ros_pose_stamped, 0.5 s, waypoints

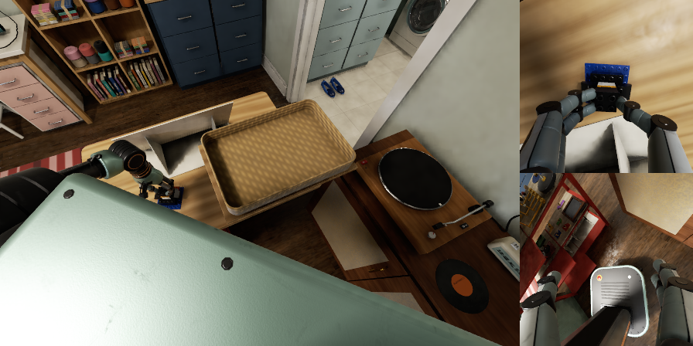R 170 -174 765, 48 34 -81, 0 -92 -39, 126, tips 0 -75 146, 12 74 147, -12 74 147. L 279 484 931, 0 0 -100, -40 92 0, 26, tips 0 21 145, 12 -22 146, -12 -22 146. Base. Camera 110 26 1669, 44 17 -88, 37 -93 0
right_pose: {position: {x: 0.1699, y: -0.1741, z: 0.7649}, orientation: {x: -0.950, y: 0.051, z: -0.242, w: 0.190}}
right_gripper: {position: 0.1261}
right_thumb: {thumb_x: 0.0000, thumb_y: -0.0749, thumb_z: 0.1456}
right_index: {index_x: 0.0115, index_y: 0.0737, index_z: 0.1467}
right_middle: {middle_x: -0.0115, middle_y: 0.0737, middle_z: 0.1467}
left_pose: {position: {x: 0.2786, y: 0.4842, z: 0.9311}, orientation: {x: -0.203, y: 0.979, z: -0.001, w: 0.000}}
left_gripper: {position: 0.0256}
left_thumb: {thumb_x: 0.0000, thumb_y: 0.0210, thumb_z: 0.1446}
left_index: {index_x: 0.0115, index_y: -0.0218, index_z: 0.1458}
left_middle: {middle_x: -0.0115, middle_y: -0.0217, middle_z: 0.1461}
base: {forward: 0.0000, left: 0.0000, turn_left: 0.000}

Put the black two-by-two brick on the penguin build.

right_pose: {position: {x: 0.1698, y: -0.1744, z: 0.7649}, orientation: {x: -0.950, y: 0.051, z: -0.242, w: 0.190}}
right_index: {index_x: 0.0115, index_y: 0.0736, index_z: 0.1468}
right_middle: {middle_x: -0.0115, middle_y: 0.0736, middle_z: 0.1468}
left_pose: {position: {x: 0.2810, y: 0.4869, z: 0.9240}, orientation: {x: -0.203, y: 0.979, z: -0.005, w: -0.003}}
left_gripper: {position: 0.0108}
left_thumb: {thumb_x: 0.0000, thumb_y: -0.0001, thumb_z: 0.1356}
left_index: {index_x: 0.0115, index_y: -0.0041, index_z: 0.1398}
left_middle: {middle_x: -0.0115, middle_y: -0.0038, middle_z: 0.1402}
base: {forward: 0.0002, left: 0.0000, turn_left: 0.000}
